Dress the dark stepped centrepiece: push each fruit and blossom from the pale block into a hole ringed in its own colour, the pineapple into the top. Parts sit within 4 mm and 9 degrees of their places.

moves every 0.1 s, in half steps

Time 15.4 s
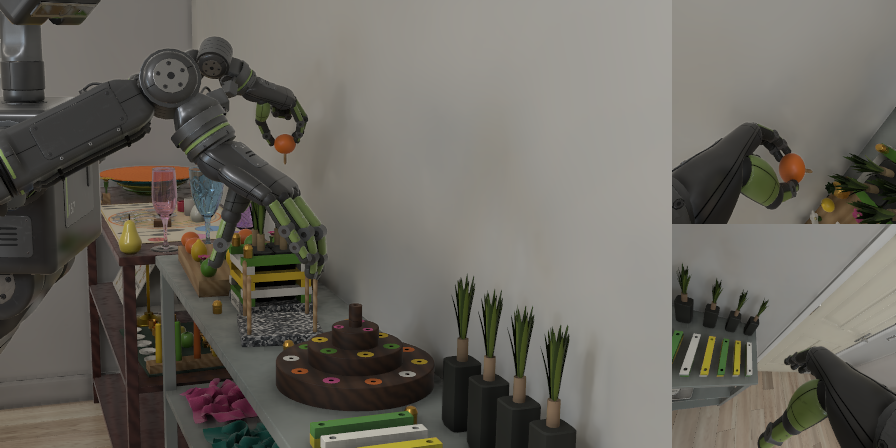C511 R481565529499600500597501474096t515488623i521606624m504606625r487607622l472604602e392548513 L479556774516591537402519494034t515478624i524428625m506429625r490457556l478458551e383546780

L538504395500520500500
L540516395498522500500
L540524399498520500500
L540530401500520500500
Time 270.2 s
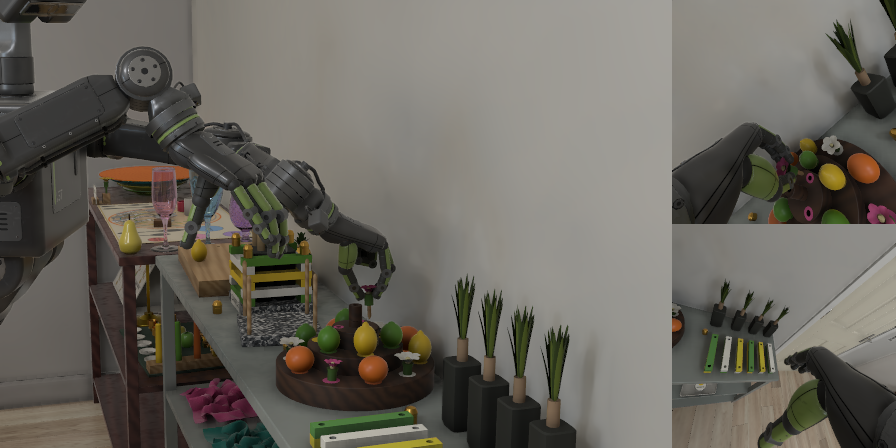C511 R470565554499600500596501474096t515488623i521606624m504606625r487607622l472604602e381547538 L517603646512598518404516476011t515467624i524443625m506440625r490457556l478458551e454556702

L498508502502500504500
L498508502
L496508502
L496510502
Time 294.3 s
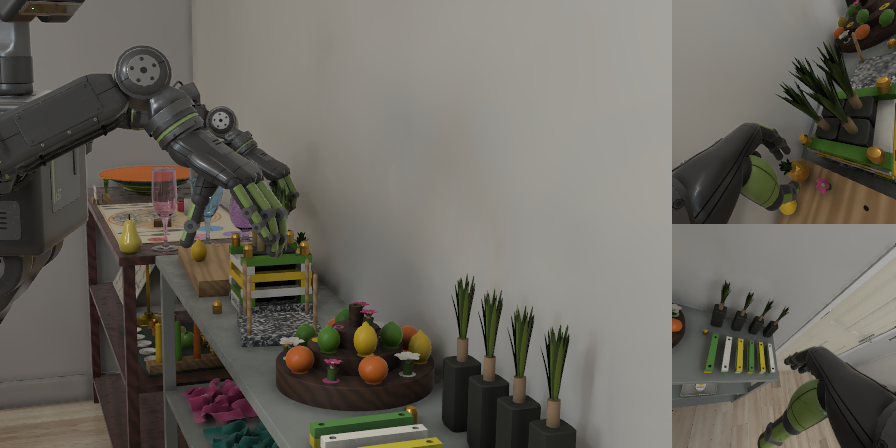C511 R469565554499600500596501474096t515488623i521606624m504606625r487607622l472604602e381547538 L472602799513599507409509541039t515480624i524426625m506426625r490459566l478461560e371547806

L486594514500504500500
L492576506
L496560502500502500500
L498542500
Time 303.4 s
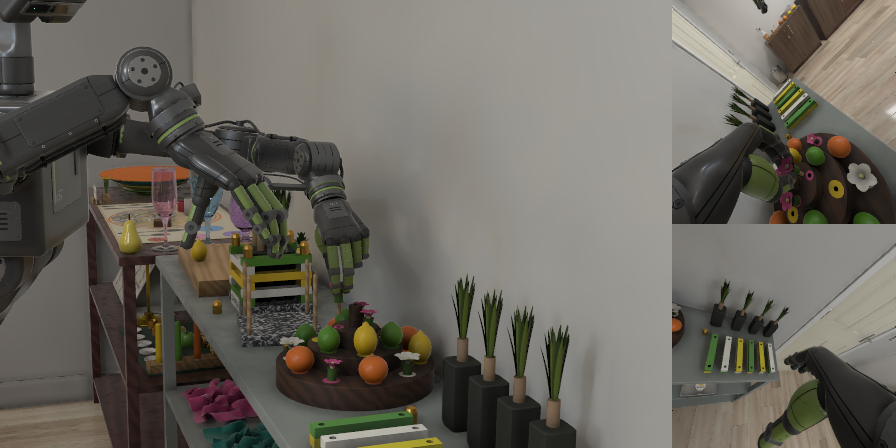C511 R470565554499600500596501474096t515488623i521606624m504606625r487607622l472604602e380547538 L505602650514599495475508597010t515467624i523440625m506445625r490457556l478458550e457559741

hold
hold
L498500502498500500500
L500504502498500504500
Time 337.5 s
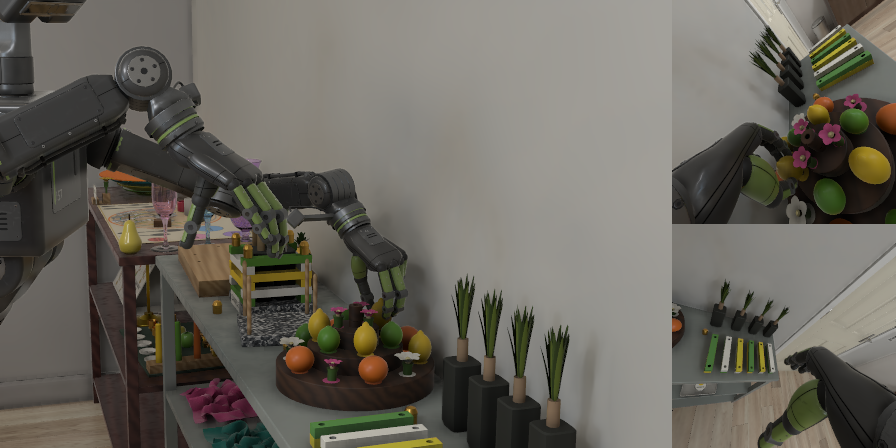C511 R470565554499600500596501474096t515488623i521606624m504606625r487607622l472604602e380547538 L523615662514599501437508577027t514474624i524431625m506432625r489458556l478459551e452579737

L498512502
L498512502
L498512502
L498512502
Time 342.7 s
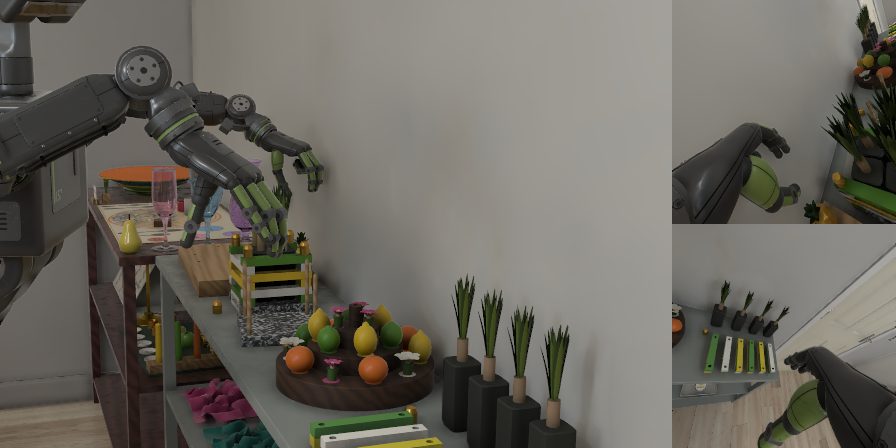C511 R469565554499600500596501474096t515488623i521606624m504606625r487607622l472604602e381547538 L487586796527595487415530543046t515483624i524423625m506423625r490460566l479461560e381542806

L497580544
L498570524500498500500
L498558510
L498542502
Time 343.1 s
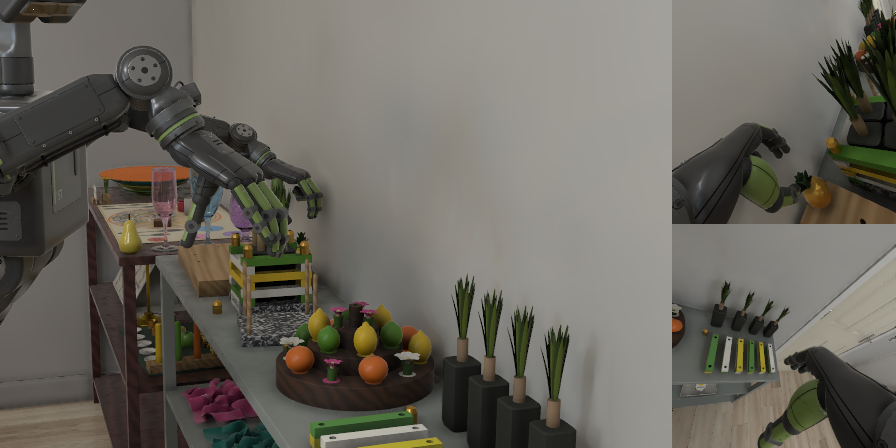C511 R470565554499600500596501474096t515488623i521606624m504606625r487607622l472604602e381547538 L487604804527595487414531541046t515483624i524423625m506423625r490460566l479461560e384546806

L498530500
L498518498
L498510498
hold
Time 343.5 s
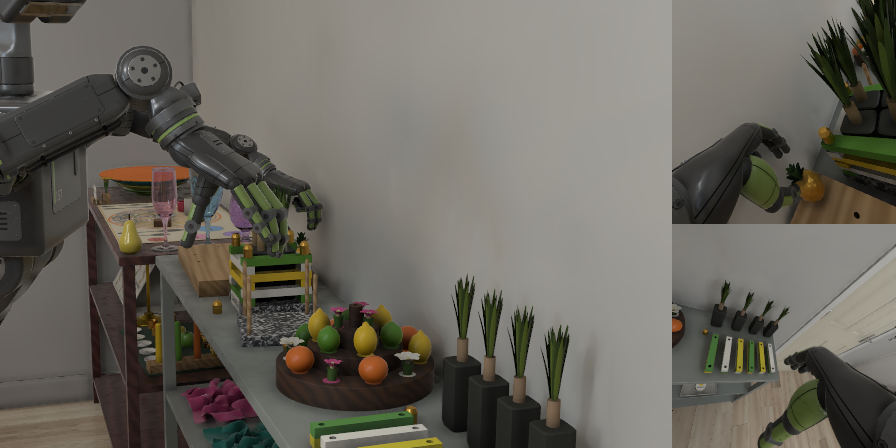C511 R470565554499600500596501474096t515488623i521606624m504606625r487607622l472604602e381547538 L487609804527595487414530541046t515483624i524423625m506423625r490460566l479461560e385548806

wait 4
L500498498
hold
hold
hold
L500502498t500505501i500495501m500495500
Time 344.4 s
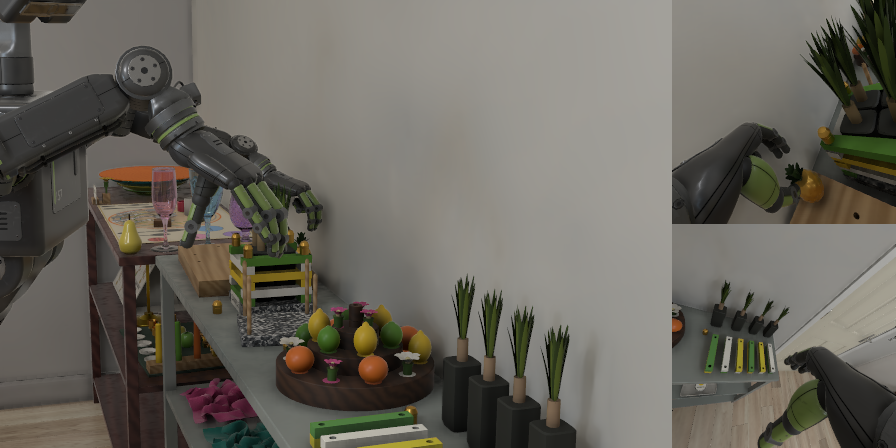C511 R470565554499600500596501474096t515488623i521606624m504606625r487607622l472604602e381547538 L487609804527595487414530541046t515483624i524423625m506423625r490460566l479461560e385548806

L500508498
L500516500i500496500
L500526500
L498542500
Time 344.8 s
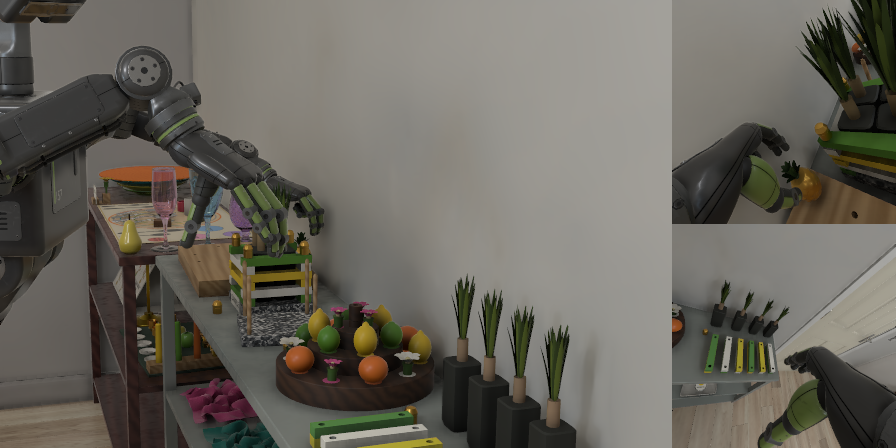C511 R470565554499600500596501474096t515488623i521606624m504606625r487607622l472604602e381547538 L487613804528595487414531541055t515488625i524419625m507418625r490460566l479461560e386549806

L498554500
L500548500
L498534500
L498518498
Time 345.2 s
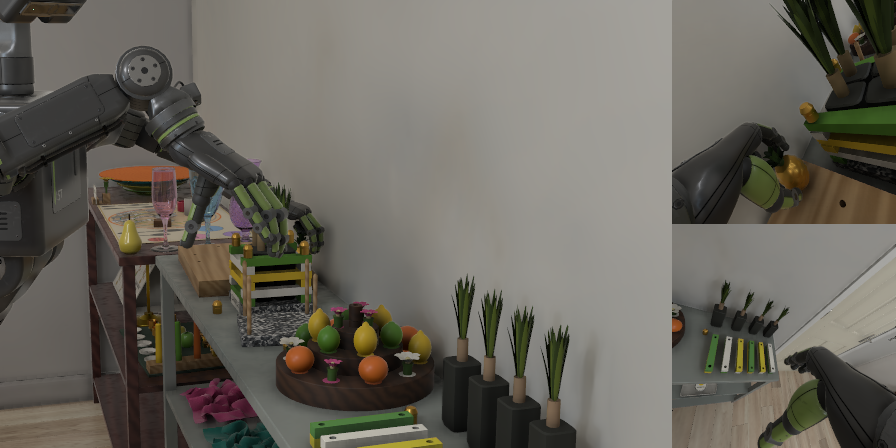C511 R470565554499600500596501474096t515488623i521606624m504606625r487607622l472604602e381547538 L487623804527595487414531541055t515488625i524418625m507418625r490460566l479461560e389554805

L498508500
hold
hold
hold
Lt500487500i500512500m500512500
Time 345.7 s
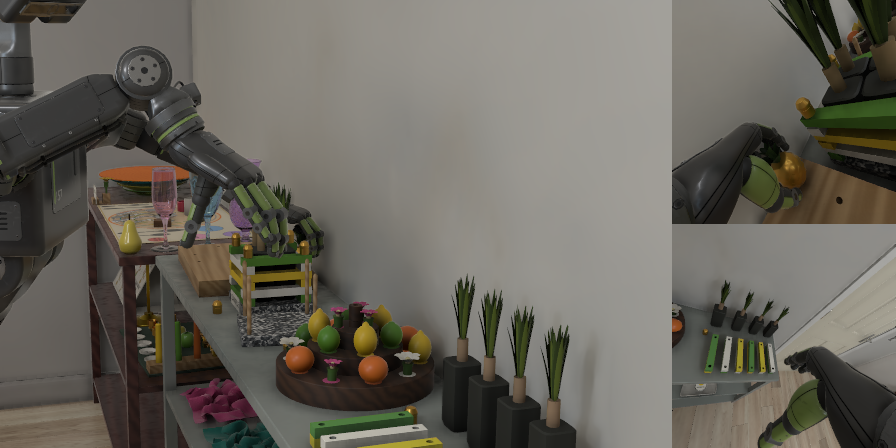C511 R470565554499600500596501474096t515488623i521606624m504606625r487607622l472604602e381547538 L487624804528595487414531541055t515488625i524419625m507418625r490460566l479461560e389554805

hold
Lt500496500i500504500m500505500
L498498498500502498500t501488497i499503499m500504498r500500499l500500499
Lt503471491i498511497m499511495r500500497l500500497
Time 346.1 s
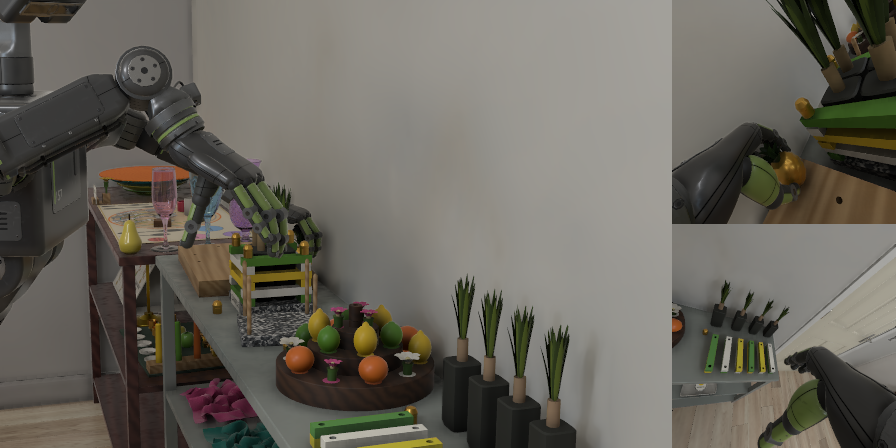C511 R470565554499600500596501474096t515488623i521606624m504606625r487607622l472604602e381547538 L487624804528595487414531541040t515481625i524426625m507425625r490460565l479461559e389554805

L500498500500500500500t505458484i498519495m499519493l501500497
L500496500t504460485i498520495m499519493r500500497
Lt504460484i498522494m500522492r500500497l501499497
L500488498t503461485m500521493
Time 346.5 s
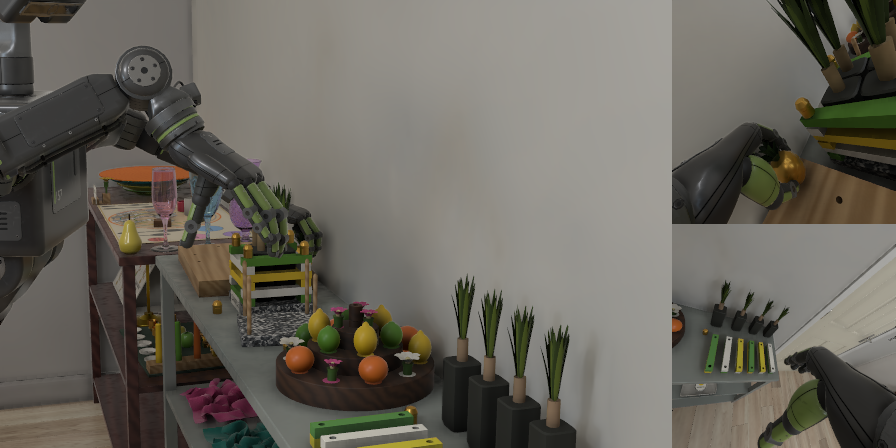C511 R470565554499600500596501474096t515488623i521606624m504606625r487607622l472604602e381547538 L487624804528595487414531541038t515479624i524426625m507425625r490460561l479460555e389554805

L500478500t503463486i498521495m499520493r500500497
L500466500t503465488i497519496m499518494r500499497l500500498
L500454498t503468489i497516496m499517494l500500498
L500436498t502471491i498515496m500515495r500499497l500499498
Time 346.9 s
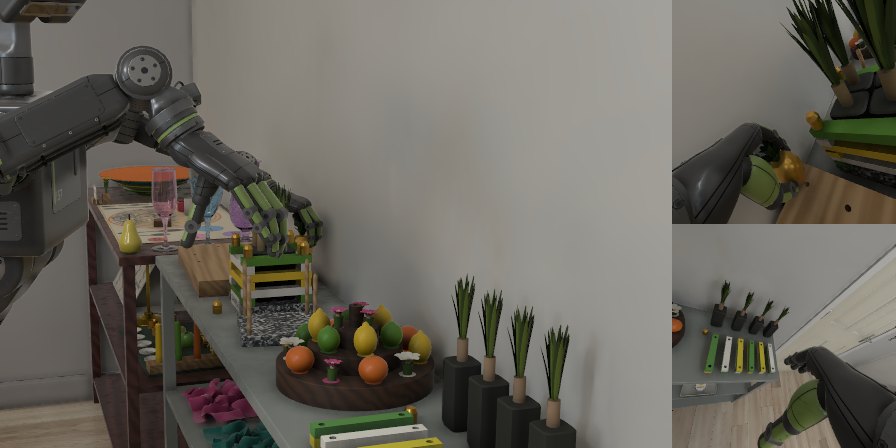C511 R470565554499600500596501474096t515488623i521606624m504606625r487607622l472604602e381547538 L487616804528595487414531541038t515479624i524426625m506426625r490459558l479460553e388551806

L500420494t502473492i499514497m500514496l500499498
L498404486t502474493r499499498
L500392476i498513497m500513496l500499499
L501390466t502475493r499498499
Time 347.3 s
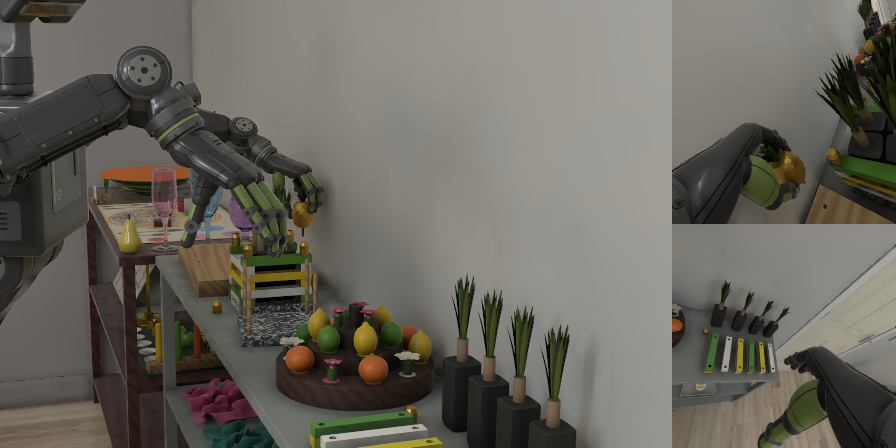C511 R470565554499600500596501474096t515488623i521606624m504606625r487607622l472604602e381547538 L487596800528595487414531541039t515480624i524427625m507426625r490458556l478459551e383545806

L501392458t502474493
L501396448t502472492i498514497m499514496
L503402438t503470491i498515496m499515495
L505410428t503469490
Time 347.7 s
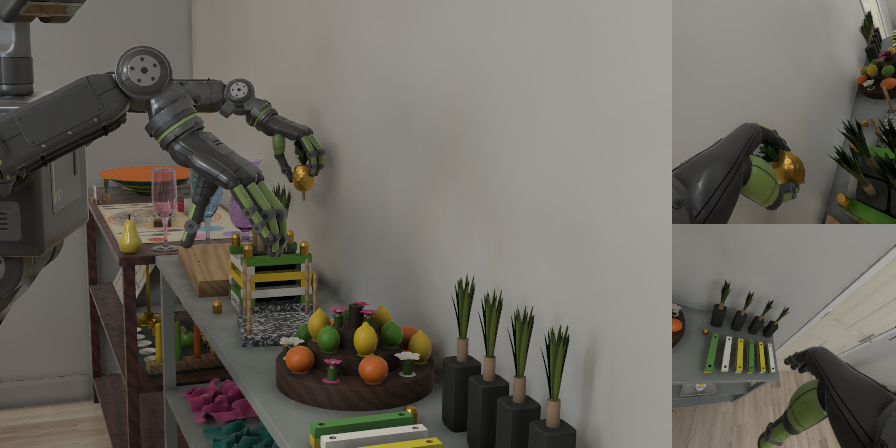C511 R470565554499600500596501474096t515488623i521606624m504606625r487607622l472604602e381547538 L488574788528595487414530541038t515480624i524427625m506426625r489457556l478458551e380540806

L507420418
L510442404i499516496m500516495
L512464394498500500500t503468490
L516480388e562560495
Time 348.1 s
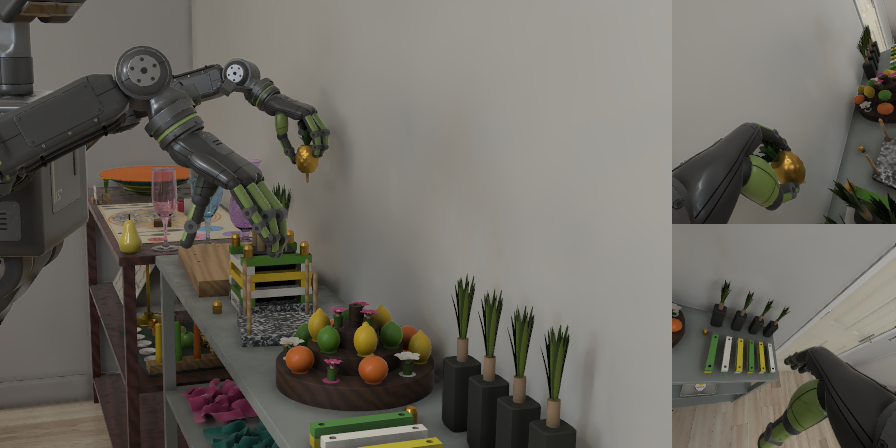C511 R470565554499600500596501474096t515488623i521606624m504606625r487607622l472604602e381547538 L490563767528595487414531541038t515479624i525427625m507426625r489457556l478458551e387547806

L518488388e578558485
L518488388t503469490e584556477
L518486386
L518482386
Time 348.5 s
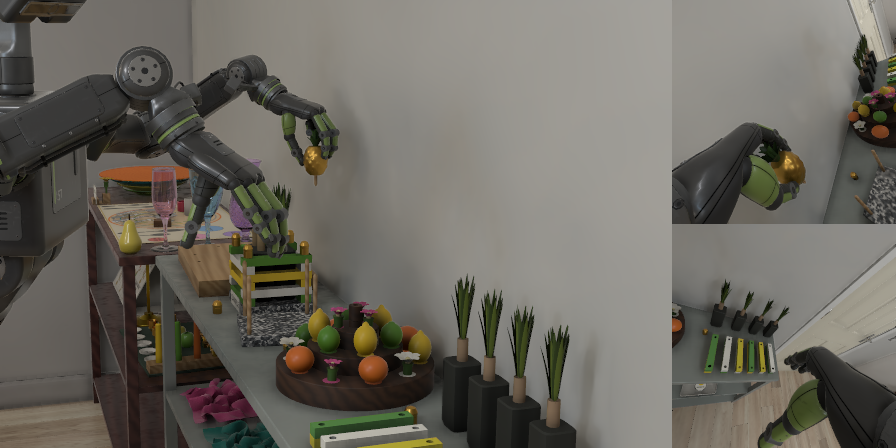C511 R470565554499600500596501474096t515488623i521606624m504606625r487607622l472604602e381547538 L494562746528595487414531541038t515479624i525427625m507426625r489457556l478458551e406559801

L518480388t503470491i497515497m499515496
L518478390500500498500
L516476392
L516478390
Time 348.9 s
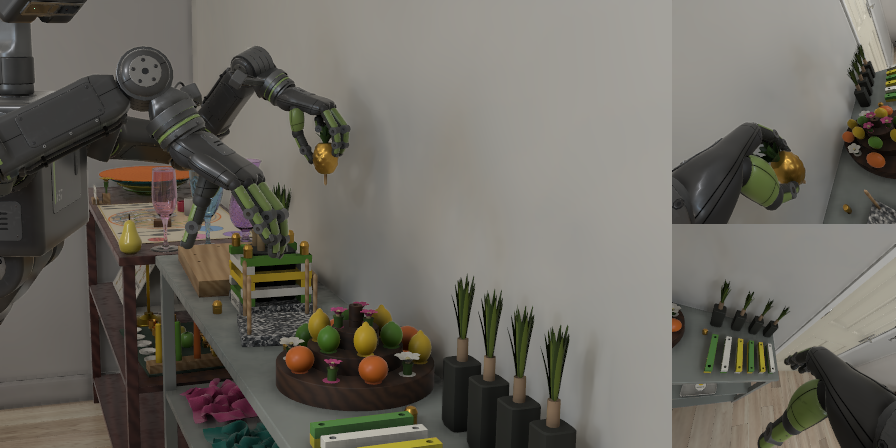C511 R470565554499600500596501474096t515488623i521606624m504606625r487607622l472604602e381547538 L499557723528595487414531541038t515479624i523426625m506426625r489457556l478458551e427563789

L518478390
L518482390t503472492i499515497
L516484390
L516490390m500514496
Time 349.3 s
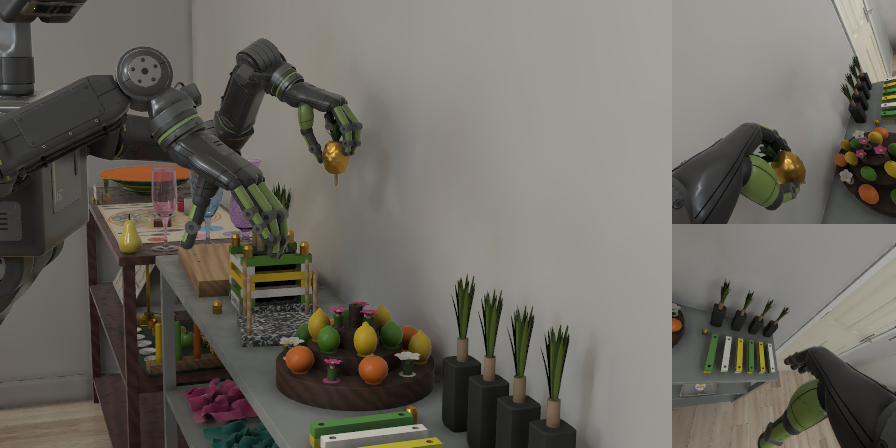C511 R470565554499600500596501474096t515488623i521606624m504606625r487607622l472604602e380547538 L504553695528595487414531541038t515480624i524427625m506426625r489457556l478458551e444561771

L516496390t502472492i498514497
L518504390
L518514394e536490413
L516530398t502473493e525500422
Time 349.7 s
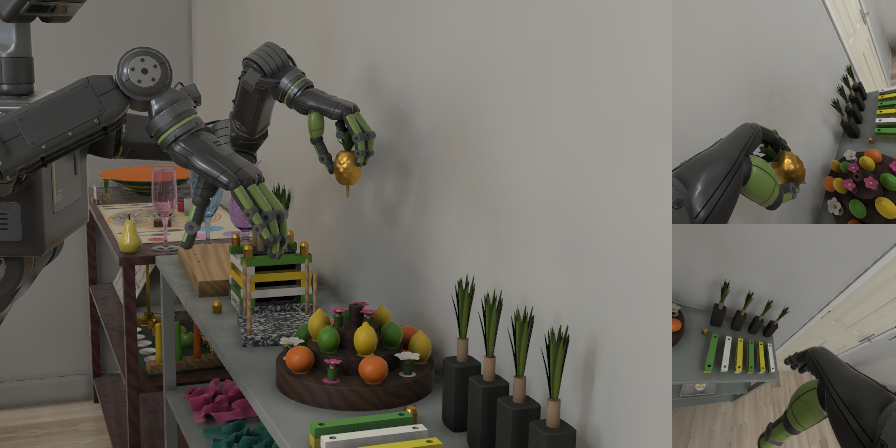C511 R470565554499600500596501474096t515488623i521606624m504606625r487607622l472604602e380547538 L509556671528595487414531541039t515480624i524427625m506426625r489457556l478458551e454559752

L514544404
L511564418
L509582432
L505590452
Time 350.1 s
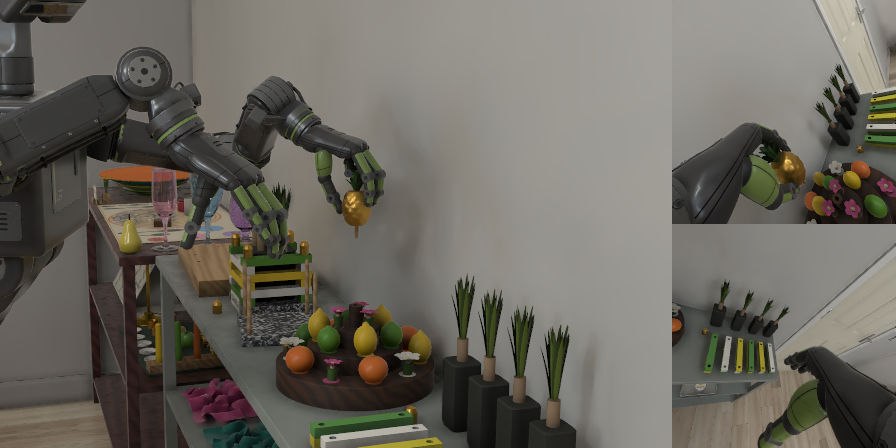C511 R470565554499600500596501474096t515488623i521606624m504606625r487607622l472604602e380547538 L512571654528595487414531541039t514480624i524427625m506426625r489457556l478458551e456564738

L502590472
L500578488
L498562498
L498542502e494518504
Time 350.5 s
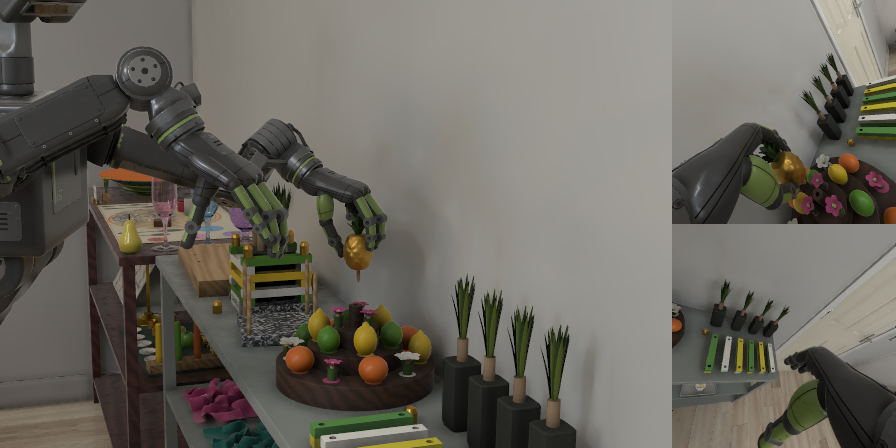C511 R470565554499600500596501474096t515488623i521606624m504606625r487607622l472604602e381547538 L512587651528595487414531541039t514480624i524427625m506426625r489457556l478458551e454574737

L498528502
L498514502
L496510502
hold
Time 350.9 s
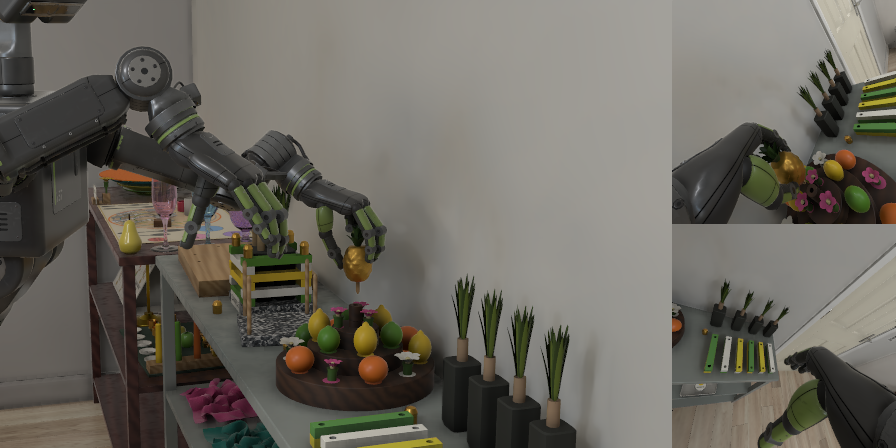C511 R470565554499600500596501474096t515488623i521606624m504606625r487607622l472604602e381547538 L512591651528595487414531541039t514480624i524427625m506426625r489457556l478458551e453576737

hold
hold
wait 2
L498496506
hold
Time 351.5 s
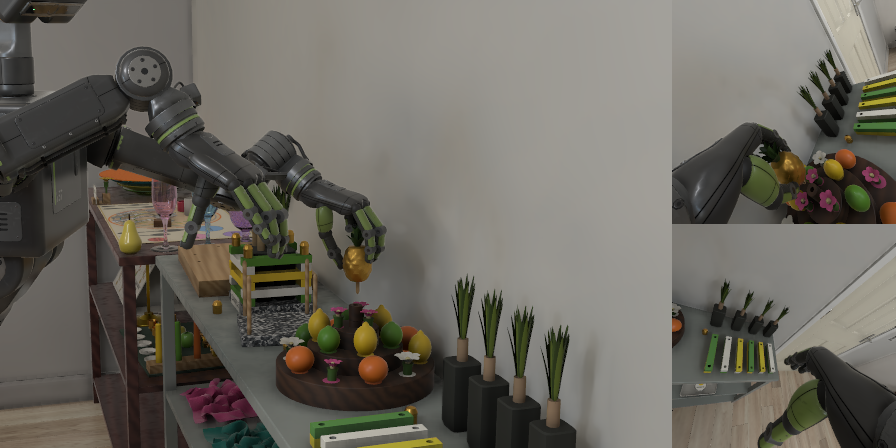C511 R470565554499600500596501474096t515488623i521606624m504606625r487607622l472604602e381547538 L512591651528595487414531541039t514480624i524427625m506426625r489457556l478458551e453576738

L498498504
hold
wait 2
L496502502
L496506502
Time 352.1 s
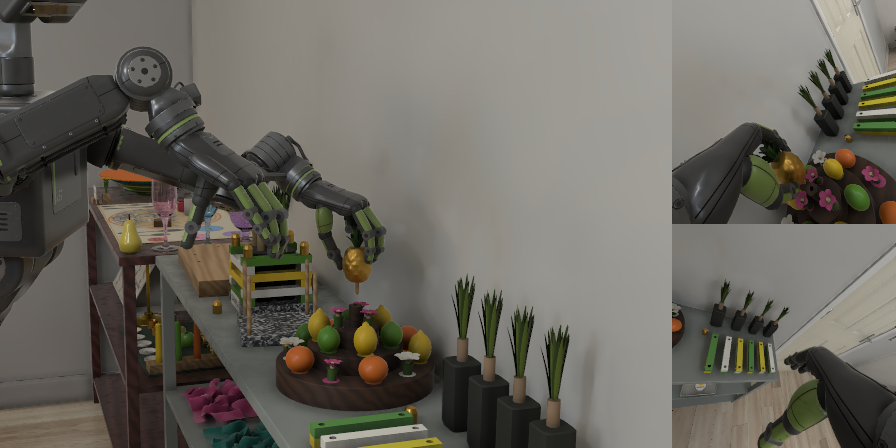C511 R470565554499600500596501474096t515488623i521606624m504606625r487607622l472604602e381547538 L512591652528595487414531541039t514480624i524427625m506426625r489457556l478458551e453576738

L496508502
L496508502
L496510502
L496510502
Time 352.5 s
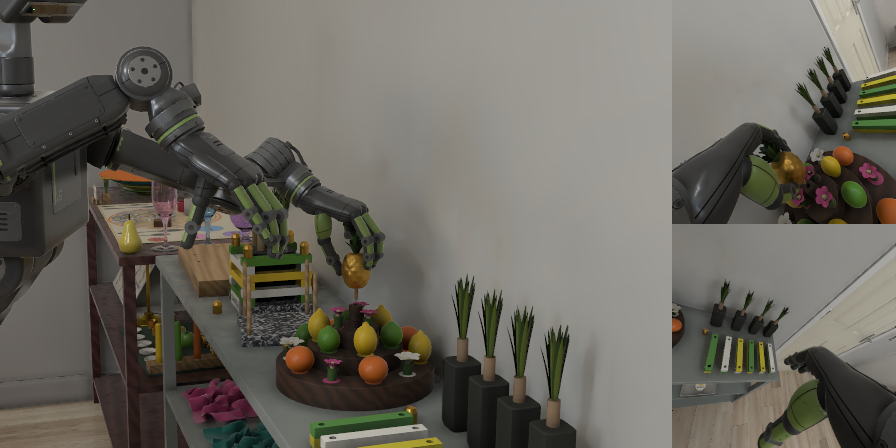C511 R470565554499600500596501474096t515488623i521606624m504606625r487607622l472604602e381547538 L512594652528595487414531541039t514480624i524427625m506426625r489457556l478458551e452578738

L498508502
L498508502
L498510502
L498510502
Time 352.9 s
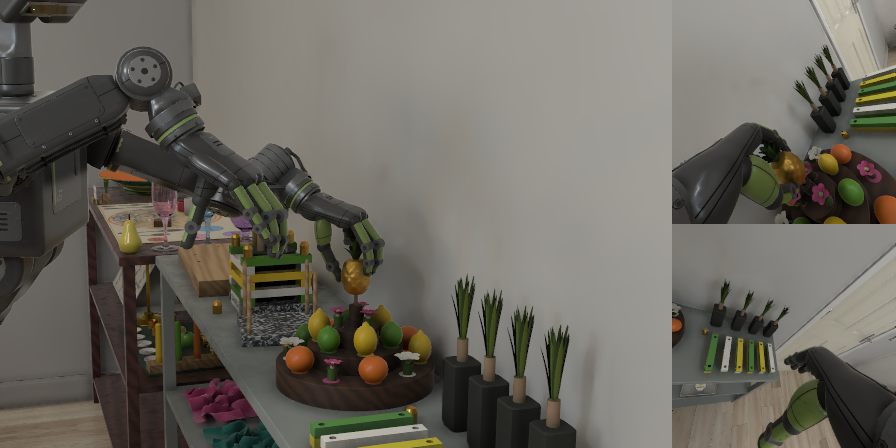C511 R470565554499600500596501474096t515488623i521606624m504606625r487607622l472604602e381547538 L512596651528595487414531541039t514480624i524427625m506426625r489457556l478458551e452579738

L498508504
L498510504
L498512504
L500512504
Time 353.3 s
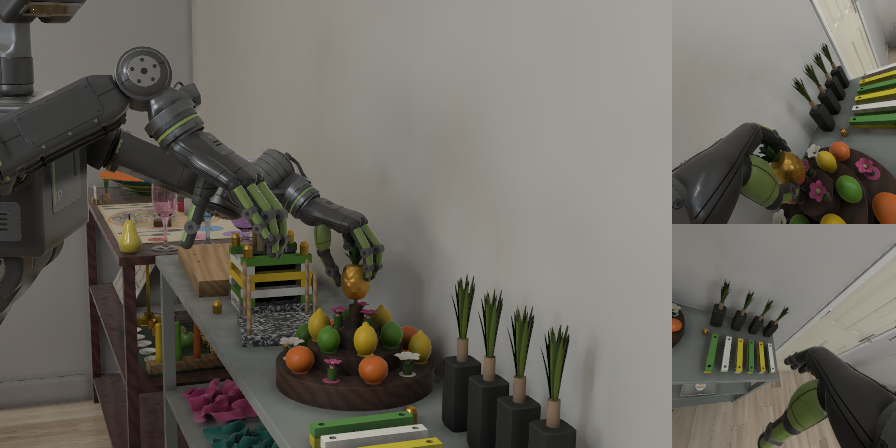C511 R470565554499600500596501474096t515488623i521606624m504606625r487607622l472604602e381547538 L511598652528595487414531541039t514480624i524427625m506426625r489457556l478458551e451580738

L500512502t503472492
L498512502
L498512502
L498510502t504471491i498515496m500514495
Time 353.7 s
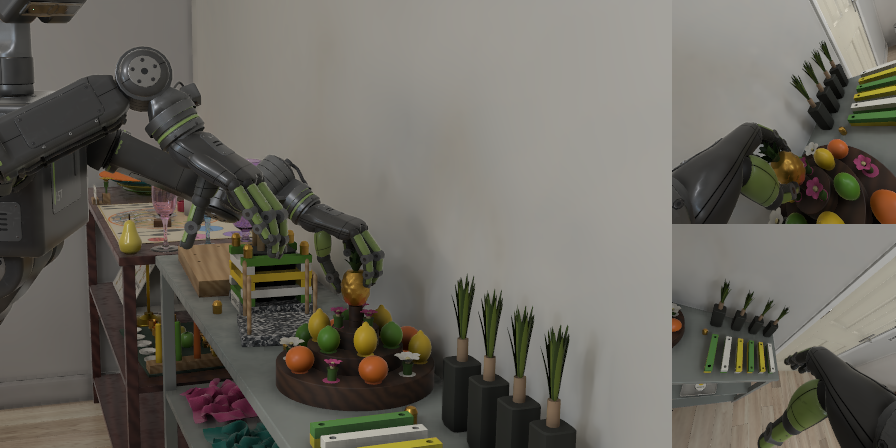C511 R470565554499600500596501474096t515488623i521606624m504606625r487607622l472604602e381547538 L512601652528595487414531541039t514480624i524427625m506426625r489457556l478458551e450582739

L498510502
L498512502
L498512502t504470491m499515495
L500498502500500500500t504467490i498517496m499516495
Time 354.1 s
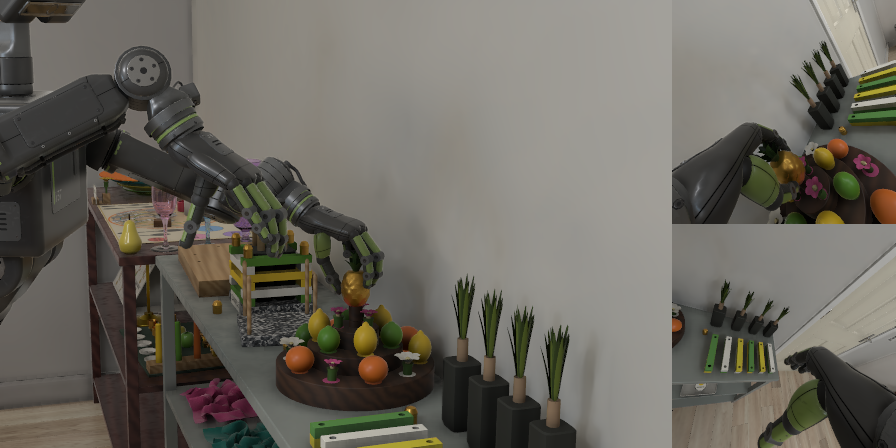C511 R469565554499600500596501474096t515488623i521606624m504606625r487607622l472604602e381547538 L512601652529595486414532541038t515479624i524426625m506426625r489457556l478458551e450582739

Lm500517495
hold
L498498502500500500500
hold
hold
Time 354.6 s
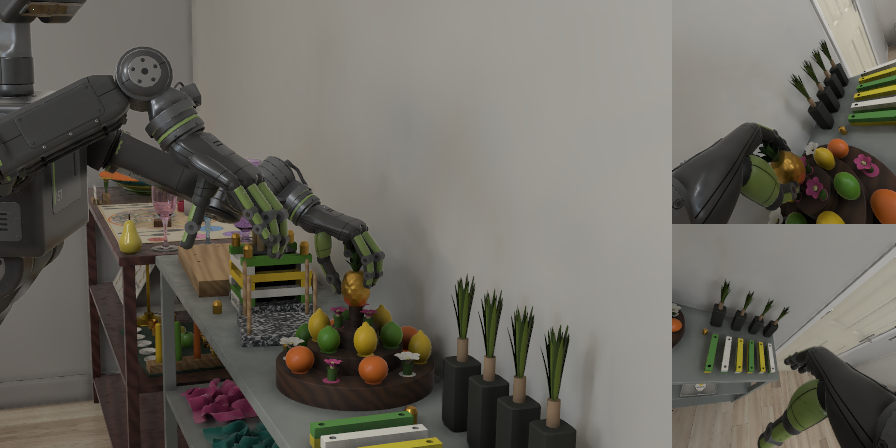C511 R470565554499600500596501474096t515488623i521606624m504606625r487607622l472604602e381547538 L512601652528595487414531541038t515479624i524427625m507426625r489457556l478458551e450582739

L498498500500498500500t502471492i498515497m499514496
Lt501488498i499506499m500506499
L498498502t500501500i500499500m500499500
Lt501503500i500497500m500497500
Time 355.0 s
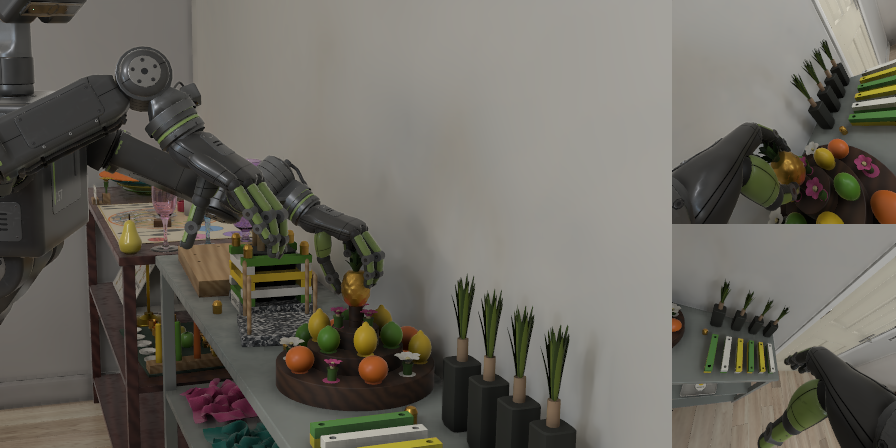C511 R470565554499600500596501474096t515488623i521606624m504606625r487607622l472604602e381547538 L512601652528595487414531540042t515481624i524425625m507425625r489457556l478458551e450582738

Lt501504500i500495500m500495500
L498496502t500512500i500488500m500488500r500501504l500501503
L498484502t500510500i500491500m500491500
L498466502500502500500t500507500i500495500m500495500r500502507l501502506
